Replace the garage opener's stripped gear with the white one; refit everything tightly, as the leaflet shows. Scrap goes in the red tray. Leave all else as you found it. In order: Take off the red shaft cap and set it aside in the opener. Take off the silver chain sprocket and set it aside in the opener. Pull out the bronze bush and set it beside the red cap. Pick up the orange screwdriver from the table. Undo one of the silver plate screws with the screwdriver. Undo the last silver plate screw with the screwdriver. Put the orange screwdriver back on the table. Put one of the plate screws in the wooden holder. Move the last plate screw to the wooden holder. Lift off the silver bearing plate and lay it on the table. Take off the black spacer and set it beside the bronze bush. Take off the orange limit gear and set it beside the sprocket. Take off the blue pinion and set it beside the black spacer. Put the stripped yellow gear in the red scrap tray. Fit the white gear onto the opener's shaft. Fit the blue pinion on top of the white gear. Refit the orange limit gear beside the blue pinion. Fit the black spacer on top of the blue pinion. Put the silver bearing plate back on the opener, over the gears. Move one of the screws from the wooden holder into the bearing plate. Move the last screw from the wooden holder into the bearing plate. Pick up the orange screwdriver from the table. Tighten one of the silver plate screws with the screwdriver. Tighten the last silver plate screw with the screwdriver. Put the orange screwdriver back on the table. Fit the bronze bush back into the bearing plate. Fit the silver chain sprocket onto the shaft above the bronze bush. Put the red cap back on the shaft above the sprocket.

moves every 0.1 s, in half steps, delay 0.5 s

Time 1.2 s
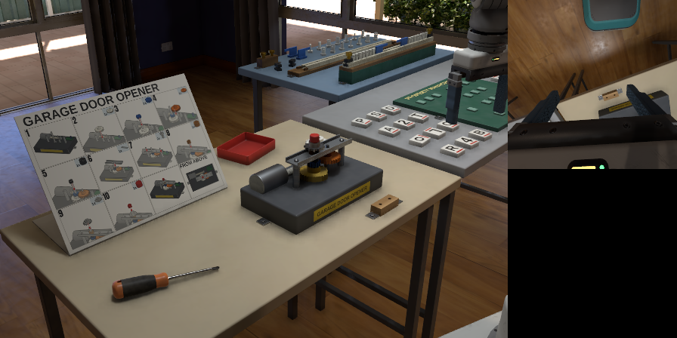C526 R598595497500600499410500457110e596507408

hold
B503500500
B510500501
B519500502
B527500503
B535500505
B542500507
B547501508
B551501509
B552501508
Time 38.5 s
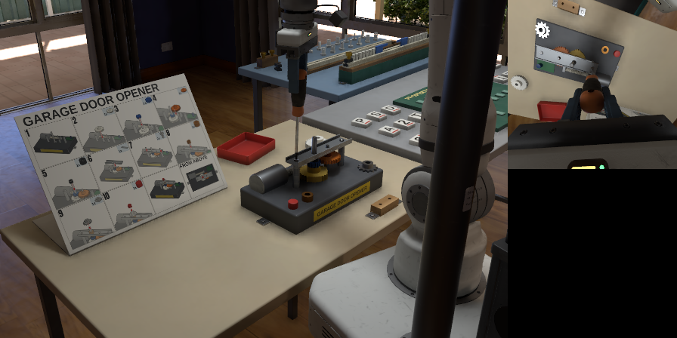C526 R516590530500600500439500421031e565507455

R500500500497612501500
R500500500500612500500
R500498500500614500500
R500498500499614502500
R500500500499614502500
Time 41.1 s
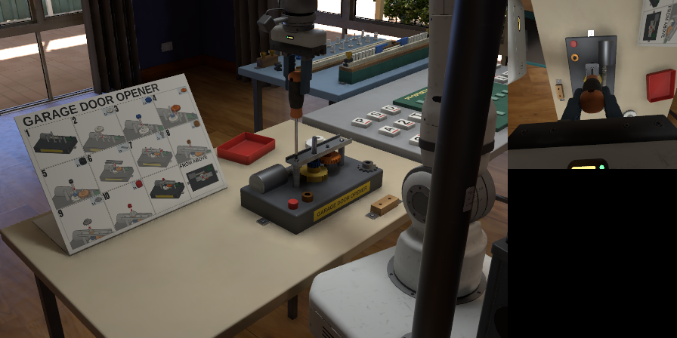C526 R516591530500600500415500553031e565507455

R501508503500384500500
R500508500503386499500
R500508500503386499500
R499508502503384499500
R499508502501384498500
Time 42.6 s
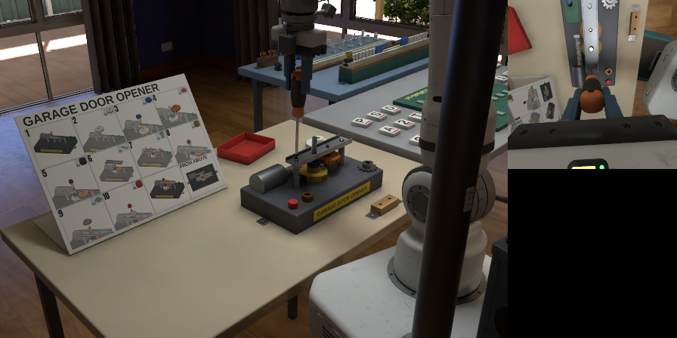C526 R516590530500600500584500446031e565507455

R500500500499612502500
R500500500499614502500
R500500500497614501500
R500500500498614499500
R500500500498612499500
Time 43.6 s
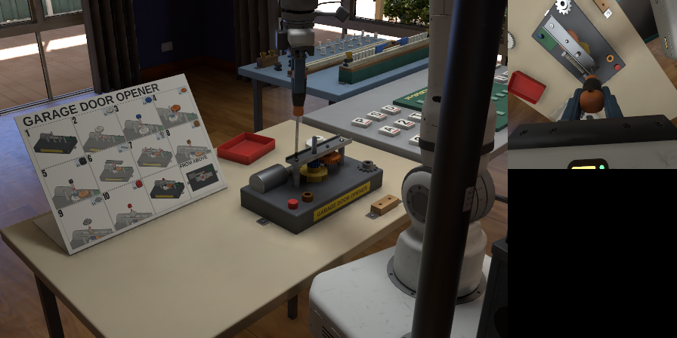C526 R516590530500600500487500401031e565507455

R500498500499612502500
R500498500499614502500
R500500500497614501500
R500500500499614502500
R500500500500614500500
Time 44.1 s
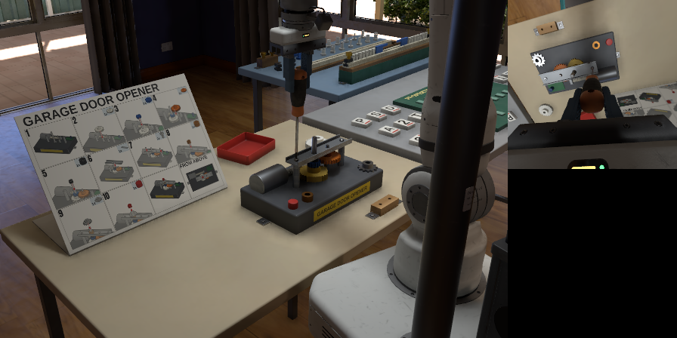C526 R516590530501600500408501462031e565507455

R501498498500612500500
R500498500499612502500
R500500500499614502500
R500502500499608502500
R500508500500582500500
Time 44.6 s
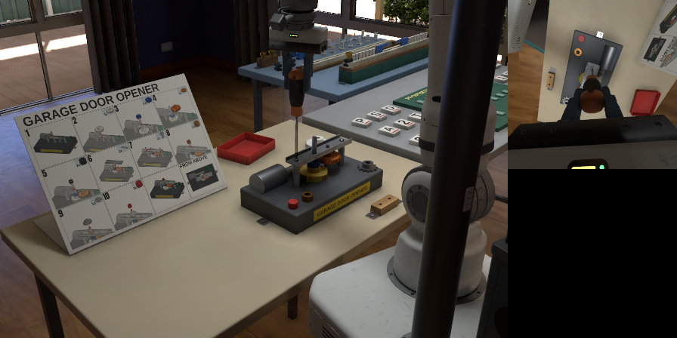C526 R516590531500600500421500561031e565507455

R500512500500544500500
R500510500500478500500
R499510502500420500500
R499508502501392498500
R500508500501386498500
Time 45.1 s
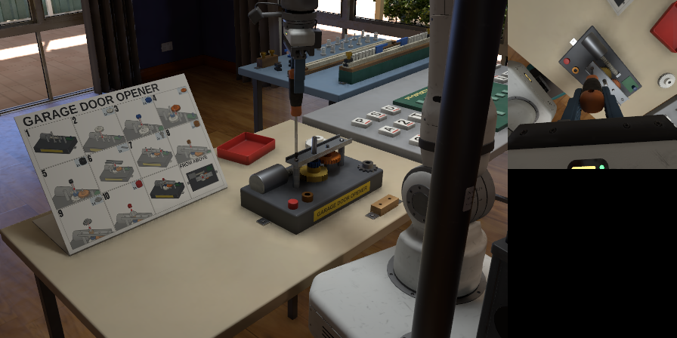C526 R516590530499600500509500600031e565507455

R500508500501384498500
R500508500501384498500
R500508500501384498500
R500508500501384498500
R500508500501384498500
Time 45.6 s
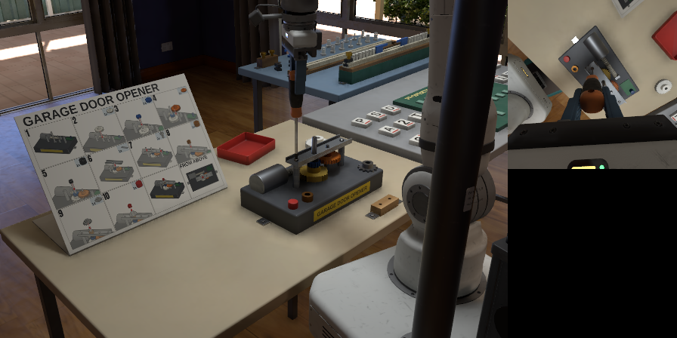C526 R516590530500600500463500593031e565507455

R499506502501384498500
R501506503501384498500
R501506503501384498500
R500508500503384499500
R500508500503384499500
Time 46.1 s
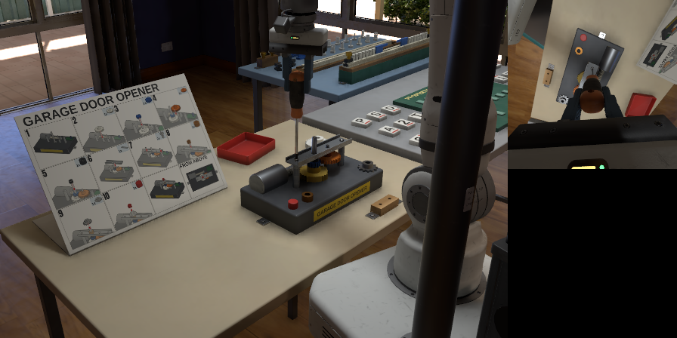C526 R516590530500600500401500515031e565507455

R499508502501384498500
R499506502501384498500
R499506502501384498500
R500506500502384501500
R501508503502384501500
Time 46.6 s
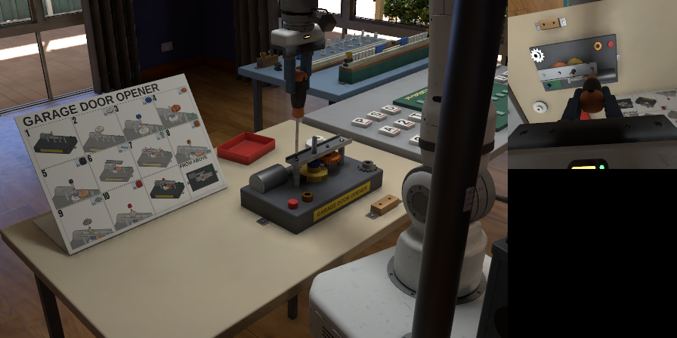C526 R516590530500600500438500422031e565507455

R499508502502384501500
R499508502503384499500
R499506502503392499500
R499508502500432500500
R499508502500474500500
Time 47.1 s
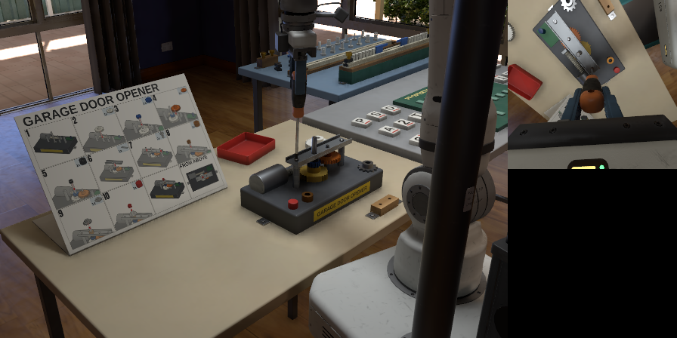C526 R516590530500600500537500407031e565507455

hold
hold
R500500500500482500500
R500494500500476500500
R500492500500524500500
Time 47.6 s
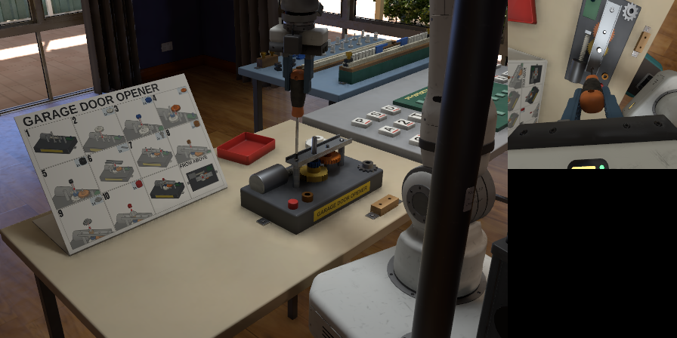C526 R516590530500600500593500463031e565507455

R500494500500580500500
R500498500500608500500
R500500500499612502500
R501498498499612502500
R500498500500612500500
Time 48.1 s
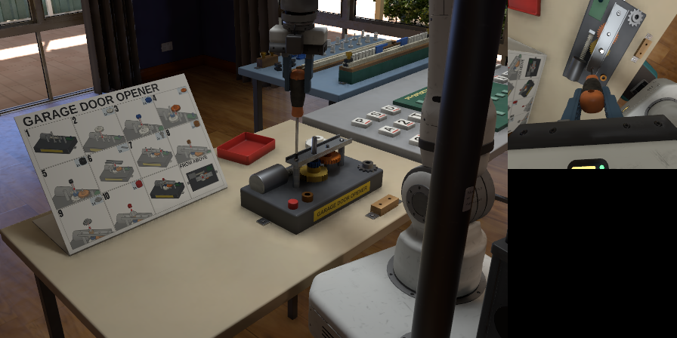C526 R516590530500600500596500471031e565507455

R500500500498614499500
R498500499497614501500
R500500500499614502500
R500500500500612500500
R500500500500612500500
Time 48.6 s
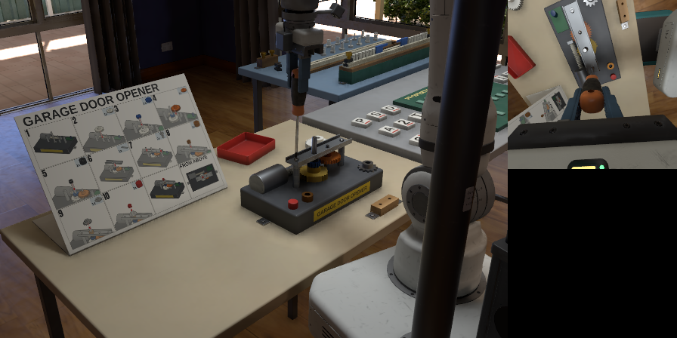C526 R516589530500600500529500404031e566507454

R500498500499614502500
R501498498499614502500
R501500498497614501500
R498500499497614501500
R499500502500612500500
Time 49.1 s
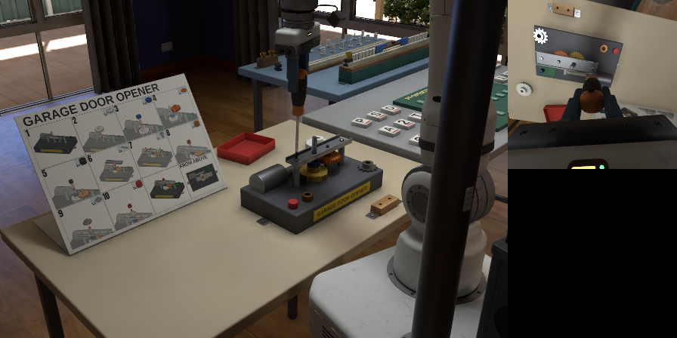C526 R516589530500600500431500427031e565507455

R500498500500612500500
R500498500499614502500
R500500500499614502500
R500500500500614500500
R500500500500614500500
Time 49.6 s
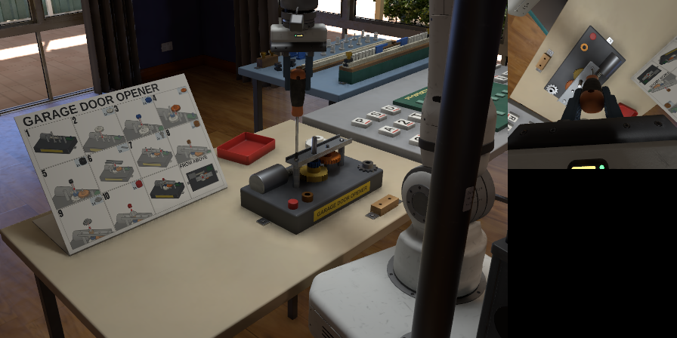C526 R516589530500600499403500524031e565507455

R500500500499608502500
R500506500499582502500
R500512500500544500500
R500510500500478500500
R500510500500420500500
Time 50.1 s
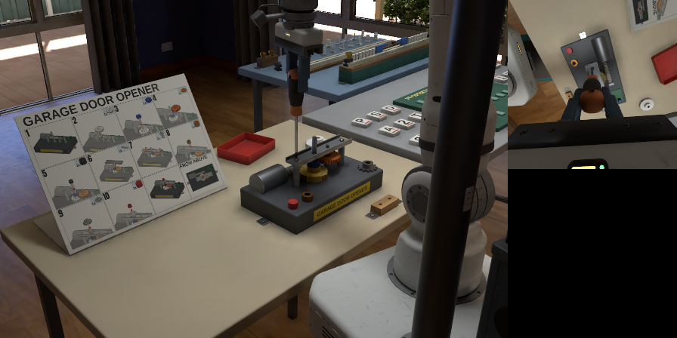C526 R516589530500600500472500596031e565507455

R500508500501392498500
R500508500501384498500
R500508500501384498500
R500508500501384498500
R500508500501384498500
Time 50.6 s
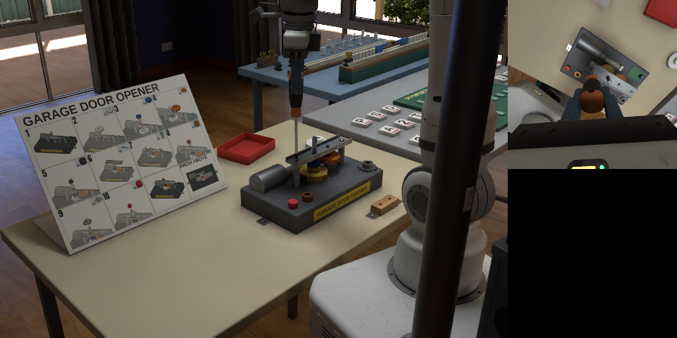C526 R516590530500600500503500600031e565507455

R499508502501384498500
R499508502501384498500
R499508502501384498500
R502508501500384500500
R502508501500384500500
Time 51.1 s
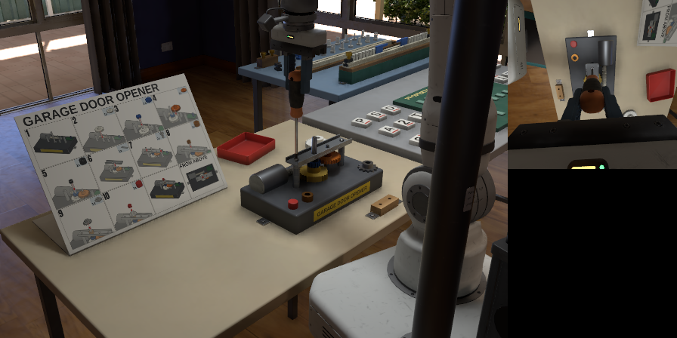C526 R516590530500600500416500554031e565507455

R500508500503384499500
R500508500503384499500
R499508502501384498500
R499508502501384498500
R499508502501384498500
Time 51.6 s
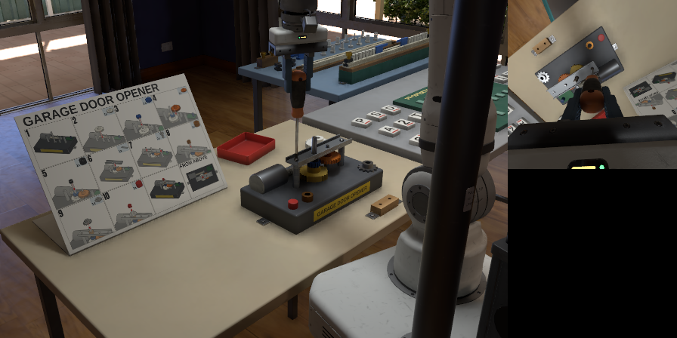C526 R516590530500600500411500454031e565507455

R500508500502384501500
R499508502502384501500
R499508502503384499500
R499508502501384498500
R499506502500388500500
